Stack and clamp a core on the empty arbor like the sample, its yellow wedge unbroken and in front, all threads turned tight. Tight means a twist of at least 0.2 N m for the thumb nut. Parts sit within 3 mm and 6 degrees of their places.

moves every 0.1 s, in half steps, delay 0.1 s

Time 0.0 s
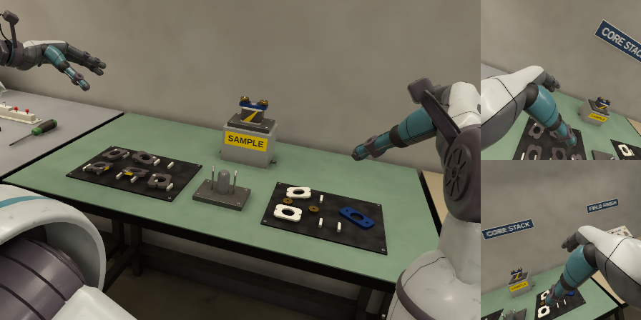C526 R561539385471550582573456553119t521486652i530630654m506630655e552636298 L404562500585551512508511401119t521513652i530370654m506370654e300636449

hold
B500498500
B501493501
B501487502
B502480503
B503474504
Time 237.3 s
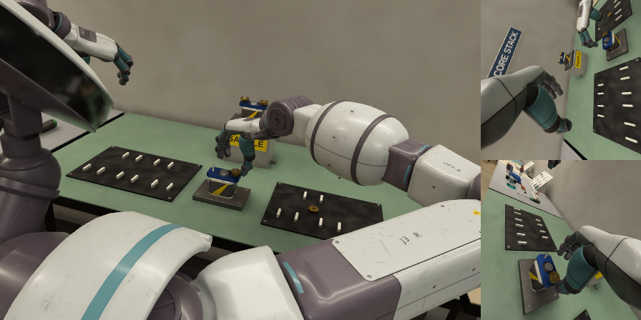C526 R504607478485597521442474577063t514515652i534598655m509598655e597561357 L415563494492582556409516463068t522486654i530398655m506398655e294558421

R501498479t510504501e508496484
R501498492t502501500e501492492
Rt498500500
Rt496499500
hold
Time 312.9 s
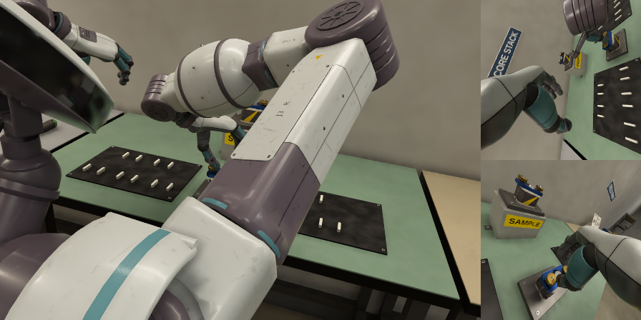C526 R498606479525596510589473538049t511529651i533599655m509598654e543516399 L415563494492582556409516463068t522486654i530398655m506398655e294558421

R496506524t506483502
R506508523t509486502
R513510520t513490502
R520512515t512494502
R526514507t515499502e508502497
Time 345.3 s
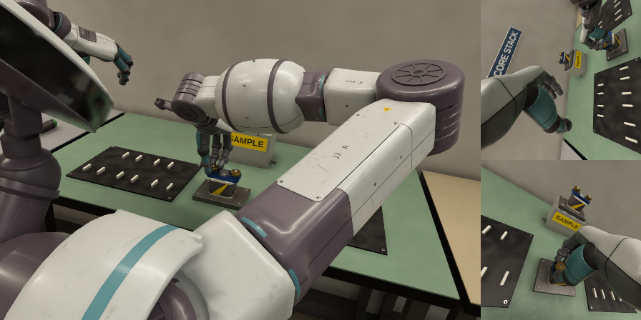C526 R491610477502600503550497586021t521537654i534577655m509578654e569533388 L415563494492582556409516463068t522486654i530398655m506398655e294558421

Rt500494500m500508500
Rt501497500i500505500m500504500
Rt501500500
Rt501501500i500499500m500499500
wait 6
R500498500
R500496500500494500500
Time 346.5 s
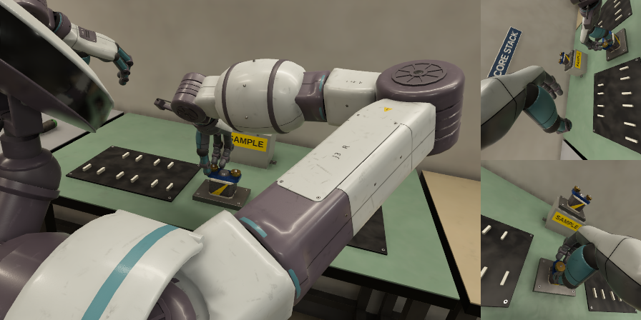C526 R491610477502600503550497586032t521532653i534584654m509584654e569533388 L415563494492582556409516463068t522486654i530398655m506398655e294558421

R500496500499466498500
R500500500499436498500
R503500500497420500500e557534447
R504500499498418501500e552530446
R502500499498420501500
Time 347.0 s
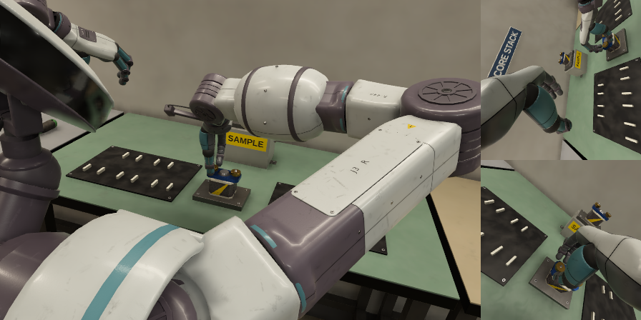C526 R491610477503600502507498600032t521532653i534584654m509584654e577538381 L415562494492582556409516463068t522486654i530398655m506398655e294558421

R500502500498424501500
R501502502500448503500e522526480
R506504501501478507500
hold
R503500500498500504500
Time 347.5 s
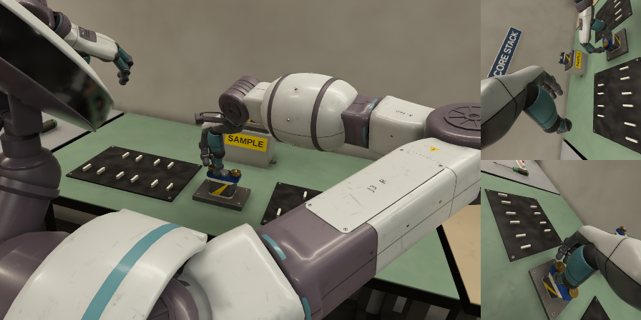C526 R491610477500600503463497593032t521532653i534584654m509584654e584544374 L415563494492582556409516463068t522486654i530398655m506398655e294558421

hold
hold
hold
hold
R499500498
Rt500504500i500497500m500496500
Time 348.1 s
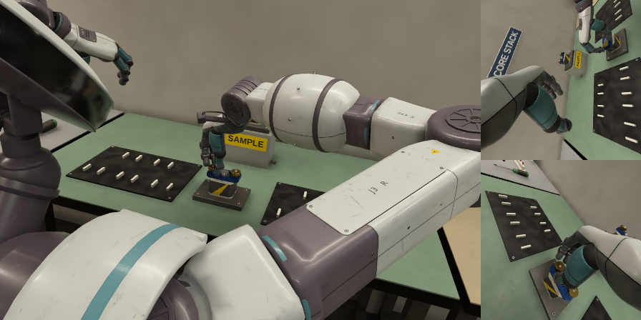C526 R491610477499600502463498593032t521532653i534584654m509584654e585544374 L415563494492582556409516463068t522486654i530398655m506398655e294558421

R499502498t500507500i500493500m500493500
Rt500510500i500490500m500490500
Rt500502500i499500500m500499500
Rt501510497i499498499m500497498
Rt502520493i498493497m499492496
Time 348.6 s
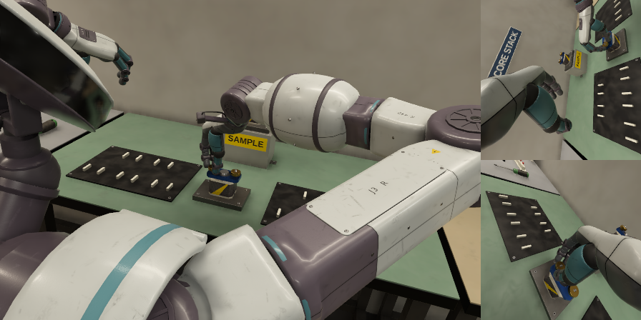C526 R491610477499600502463498593021t521538653i534578654m509579654e585544374 L415563494492582556409516463068t522486654i530398655m506398655e294558421

R498502501501502502500t503527490i498488496m499488495
R498500501501516502500
R498500501500530500500t503525491i499488496m500488495
R497500502502538499500e483476514
R497498502502540499500
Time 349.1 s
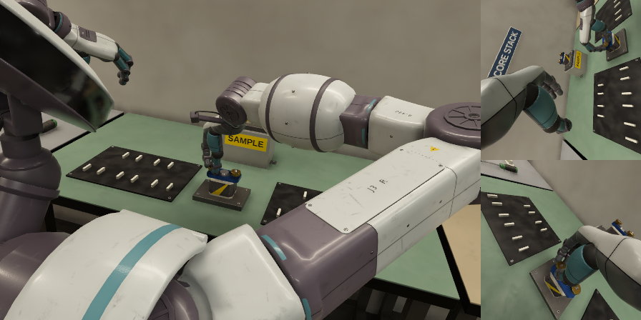C526 R491610477499600502476498597016t519541652i534576653m509578653e584544374 L415562494492582556409516463068t522486654i530398655m506398655e294558421

R498498501502542499500t506526491i498491497m499487495
R498498501502542499500
R498498501502540499500e474480525
R497498502500540500500t511525491m499486494
R500498503499542498500
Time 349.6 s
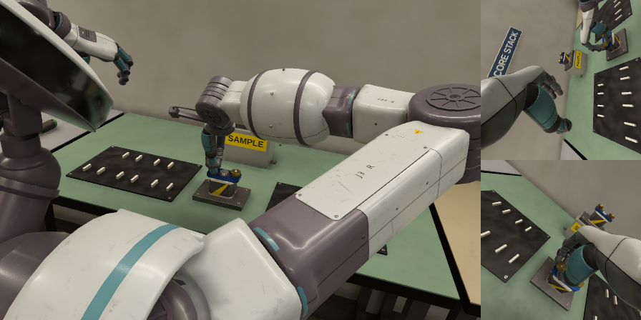C526 R490610477500600503512497599015t514541652i534574653m509579654e579539379 L415562494492582556409516463068t522486654i530398655m506398655e294558421

R500498503500542497500e465474530
R498498501500542497500t515525492m499485494
R498496501500542500500t517525491
R497496502500542500500
R497496502500538497500e462482533
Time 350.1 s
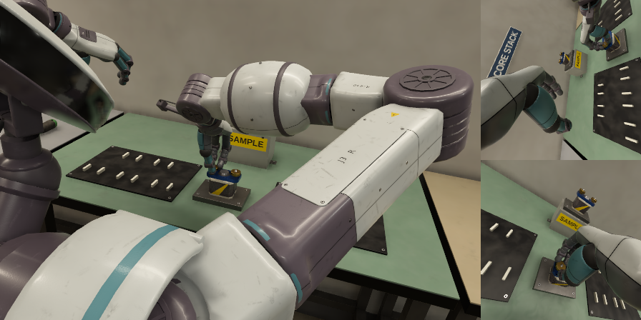C526 R490610477500600502546498589014t512542651i534574653m509577654e572535386 L415563494492582556409516463068t522486654i530398655m506398655e294558421

R497496502500526497500t519525491i497491497
hold
R501498502
Rt501522492i498491497m499482492
Rt494516494m499482492
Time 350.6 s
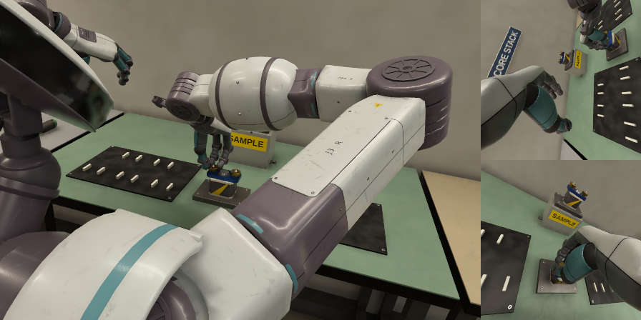C526 R490610478501600503558497581005t534550649i533572652m508578654e567533391 L415563494492582556409516463068t522486654i530398655m506398655e294558421

Rt491514495i499492497
Rt491517493m501486494
hold
Rt495513495i499495498m501489496
Rt498504499i499498500m499496499
Rt500499500i499500500m499500500
Ri500500499
Rt499499500i500500499m500500499
Rt499499500i500500499m500500499
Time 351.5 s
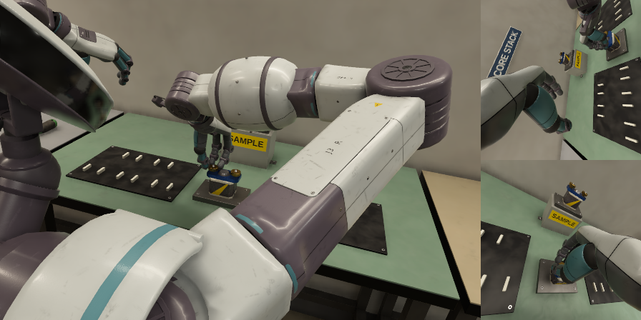C526 R490610478501600503559497581008t535548650i533573653m507580655e566532391 L415563494492582556409516463068t522486654i530398655m506398655e294558421

Rt499497500i499502500m499502499
Rt495490502i500507501m500505500
Rt490485503i500510502m501506500
Rt487484502i500511501m502503500
Rt491491501i500504501m502500500
Rt496498500m501498500
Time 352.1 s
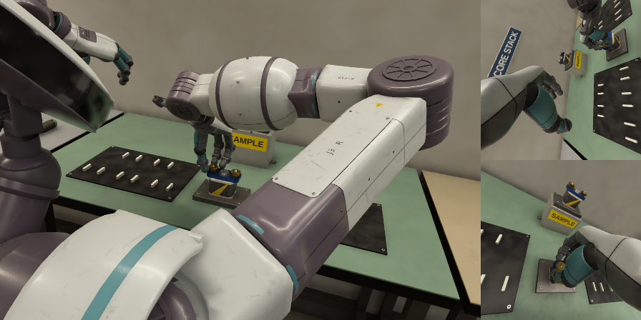C526 R490610477501600503559497581030t525534653i533583654m508586654e567532390 L415563494492582556409516463068t522486654i530398655m506398655e294558421

hold
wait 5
R500498500
R500496500500494500500
R500496500497464500500e529504472
R500498500497428500500
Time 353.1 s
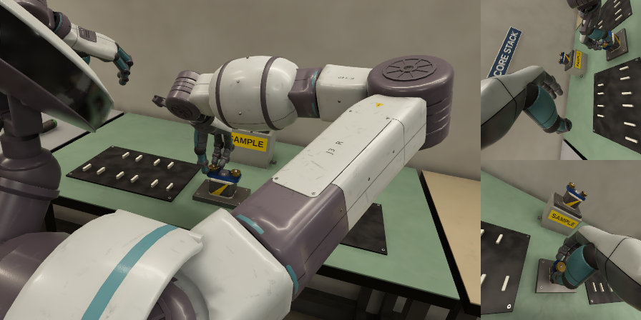C526 R490610477502600502558497582032t522532653i533584655m509584654e567532390 L415563494492582556409516463068t522486654i530398655m506398655e294558421

R503500498497410500500e568536438
R503502498498408501500e562538440
R503500500498414501500
R501500502500422503500e539534462
R503502500501440504500
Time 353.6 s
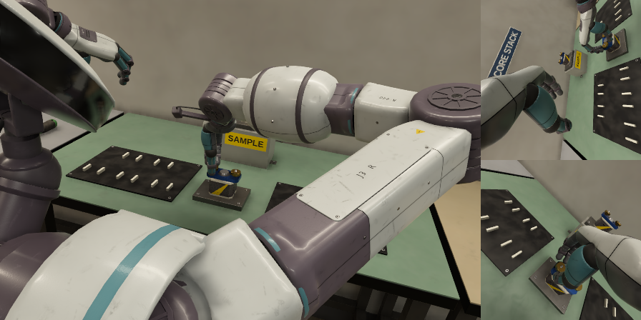C526 R490610477503600501489499599032t522532653i533584655m509584654e580539378 L415562494492582556409516463068t522486654i530398655m506398655e294558421

R507502499503470508500
R509504498503492508500
hold
hold
R497500500501500502500
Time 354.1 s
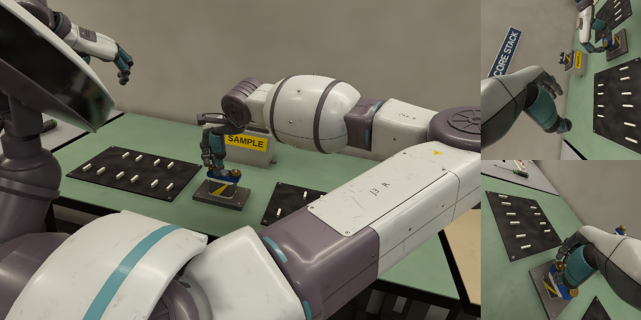C526 R491610477499600504463496593032t522532653i533584655m509584654e585545373 L415562494492582556409516463068t522486654i530398655m506398655e294558421

hold
hold
hold
Rt500502500i500497500m500497500
R501500502t500506500i500493500m500493500
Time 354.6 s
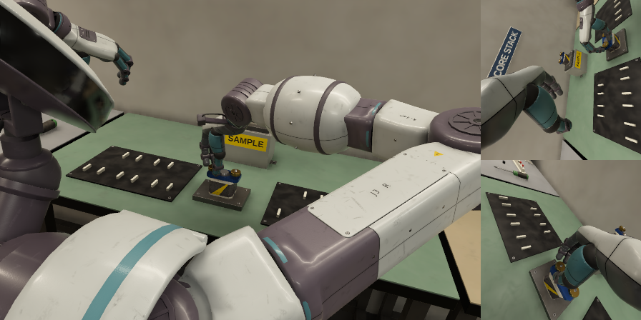C526 R491610477498600504463495593032t522532653i533584655m509584654e586545373 L415563494492582556409516463068t522486654i530398655m506398655e294558421

Rt500509500i500490500m500490500
Rt500510500i500495500m500495500
Rt500498500i500497500m500499500
Rt500508498i499495498m500495498
Rt502518494i498489496m499490495
R500502500t503527491i498486495m499486494
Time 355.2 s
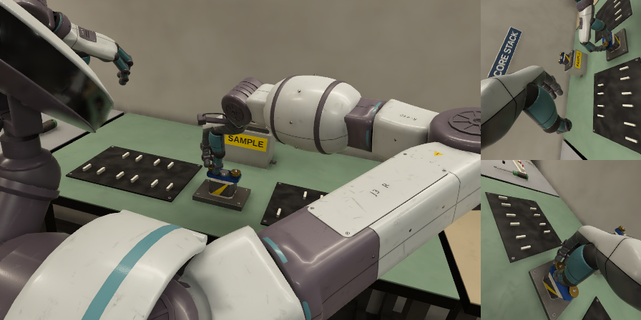C526 R491610477498600504463495593019t522537653i533576655m509576655e586545373 L415563494492582556409516463068t522486654i530398655m506398655e294558421

Rt503526490
Rt503527490i498485495m499487494
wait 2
Rt503526491
hold
R498500501500508500500
R498500501500524500500
R498500501500536500500
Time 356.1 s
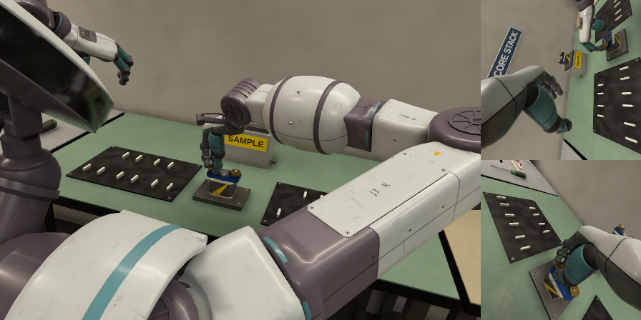C526 R491610477498600504467496594015t521539652i534575654m508575654e585545373 L415563494492582556409516463068t522486654i530398655m506398655e294558421

R498500501502540499500e481478518
R498500501502540499500t506525492i497487496m500488495
R498500501502540499500
R498500501500540500500t508525492i498490496e474480525
R498500501499540498500t509524492
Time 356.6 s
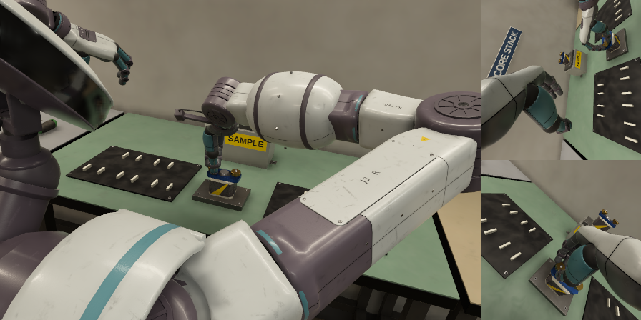C526 R490610477499600505501495600015t516539652i534572654m509576654e582541377 L415563494492582556409516463068t522486654i530398655m506398655e294557421

R500500500499542498500t511523493i498492497
R498498501500542497500t513522493m499487495
R500498500500540497500e465480533
R500498500500540500500t515521494
R497498500500542500500t516521493e462478533
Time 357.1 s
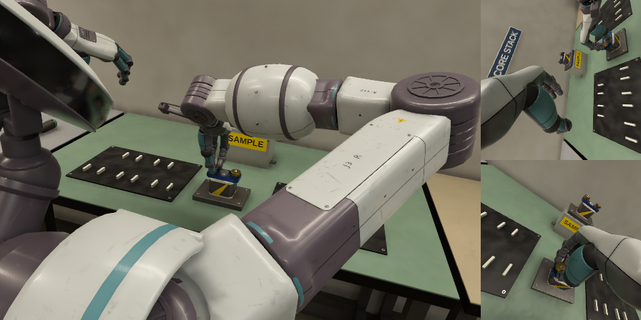C526 R490610477501600504536496593014t514540652i534572654m509576655e574536384 L415563494492582556409516463068t522486654i530398655m506398655e294558421

R497498500499542498500t516521494m499488495
R497498500500532497500t516521494m500489495
R498500501500516497500
R502500499499506498500t505520494m500486494
Rt498517494
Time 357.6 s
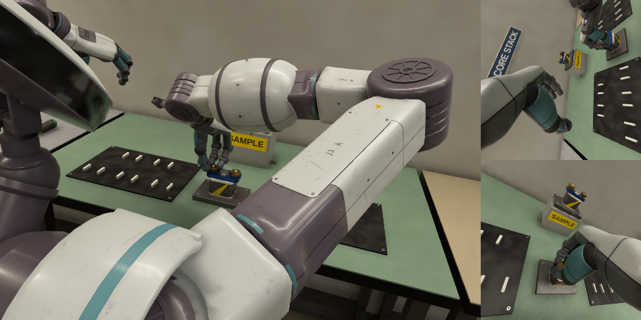C526 R490610478503600504559495581011t530542652i534571654m509577655e567533390 L415563494492582556409516463068t522486654i530398655m506398655e294558421

hold
R500498497500500500500t497516494
hold
Rt496516494m499485493
hold
Rt498509498i499497499m500492497
Rt501500500i500501500m501500500
Rm500501500
Rt500499500i500501500
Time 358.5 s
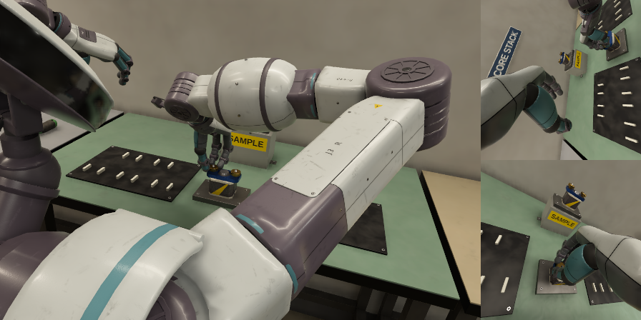C526 R490610478503600504559495581013t529541652i534571654m509578655e567533391 L415563494492582556409516463068t522486654i530398655m506398655e294558421

Rm500500499
Rt499499500i500500499m500501500
Rt499495500i500504500m500505500
Rt495491500i500510500m500507499
Rt493492500i500512500m500504499
Rt494496501i499507501
Ri499502500
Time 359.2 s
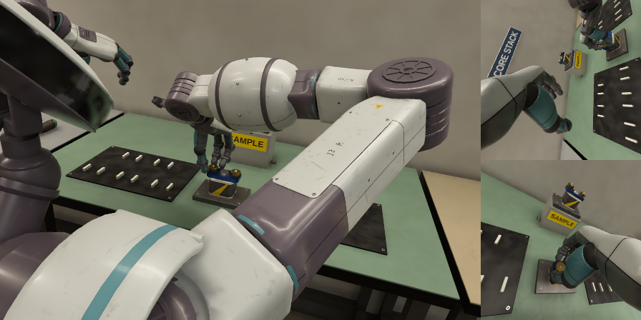C526 R490610477503600504559496581031t525532653i534582654m509585654e567533391 L415563494492582556409516463068t522486654i530398655m506398655e294558421

Rt499501500i500499500m500499500
Rt499501500
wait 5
Rt500496500i500504500m500504500
Rt500492500i500507500m500508500
Rt500489500i500510500m500511500
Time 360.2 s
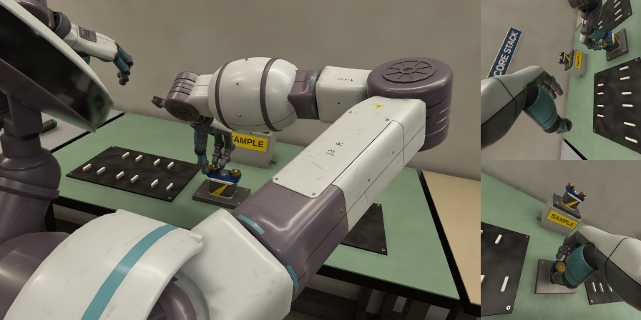C526 R490610477503600504559496581035t521530653i534586654m509586654e567533391 L415563494492582556409516463068t522486654i530398655m506398655e294558421

Rt500489500i500511500m500511500
Rt500489500i500511500m500511500
Rt500492500
hold
hold
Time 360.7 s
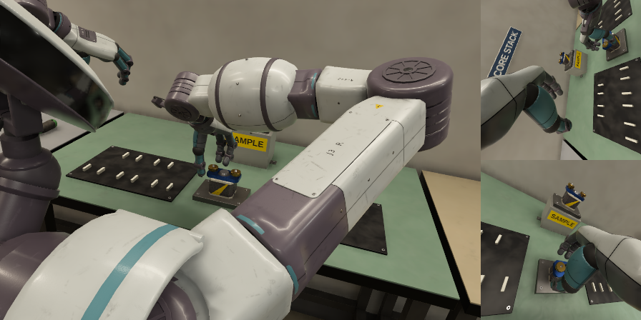C526 R490610477503600504559496581066t521515653i534601654m509601654e567533391 L415563494492582556409516463068t522486654i530398655m506398655e294558421

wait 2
R500498500
R500494500
R502482499
R506468498500498500500
R518456496504494499500
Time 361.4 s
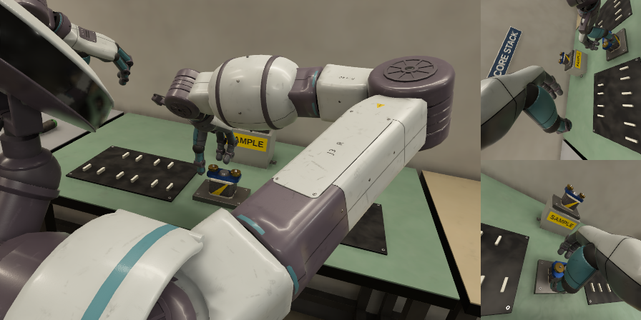C526 R490607477503600504559496581068t521514653i534602654m509602654e567533390 L415563494492582556409516463068t522486654i530398655m506398655e294558421

R538454493509490495500e539504459
R561458487512484493500e562526440
R583468485517478492500e577530416
R598476481520472489500e582528394
R602478481521470488500e581532383
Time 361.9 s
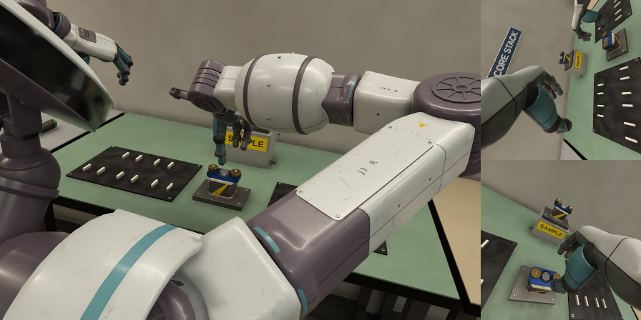C526 R505597475507599515546484587068t521514653i534602654m509602654e579535377 L415563494492582556409516463068t522486654i530398655m506398655e294558421

R602480478520470487500
R602482478520472484500e574572380
R603482479520472484500e562574379
R605484481519472482500e550560376
R600482482519474482500e538546378
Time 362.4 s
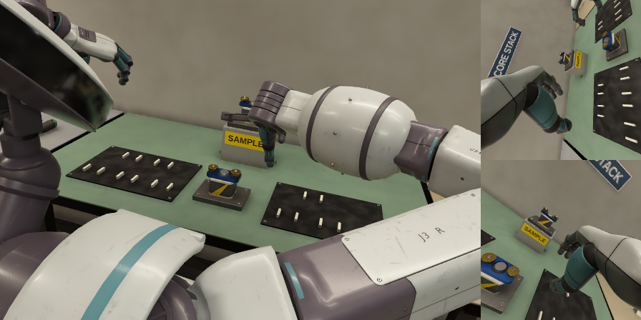C526 R532591471514592535518462591068t521514653i534602654m509602654e598548347 L415563494492582556409516463068t522486654i530398655m506398655e293558421

R593482482518476484500e529544388
R578486486514480486500e519536408
R560490488511484489500
R536494494508490494500
R516498498
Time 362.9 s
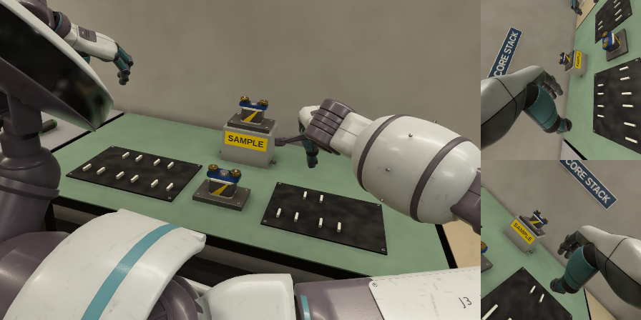C526 R552587468518584550495450586068t521514653i534602654m509602654e605558321 L415562494492582556409516463068t522486654i530398655m506398655e293557421

R503500500502500499500
hold
hold
hold
hold
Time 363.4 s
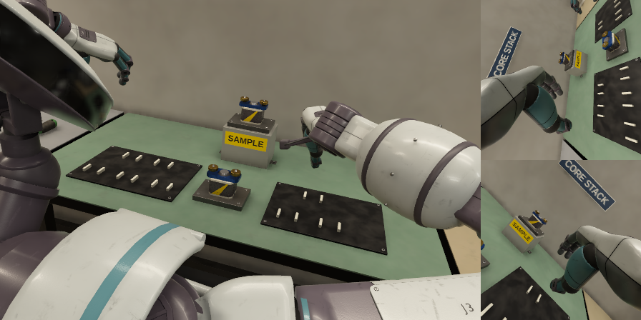C526 R553587468519584551494449586068t521514653i534602654m509602654e605559319 L415563494492582556409516463068t522486654i530398655m506398655e294557421

hold
hold
hold
hold
hold
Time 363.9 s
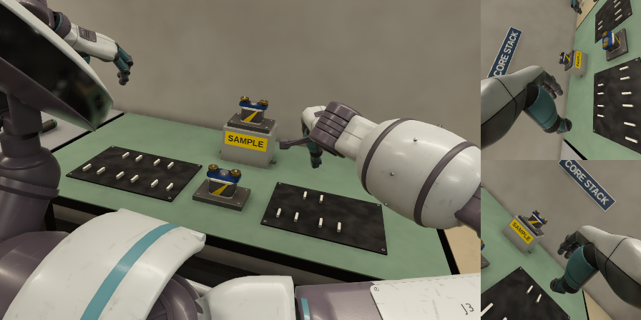C526 R553587468519584551494449586068t521514653i534602654m509602654e605559319 L415563494492582556409516463068t522486654i530398655m506398655e294557421

done
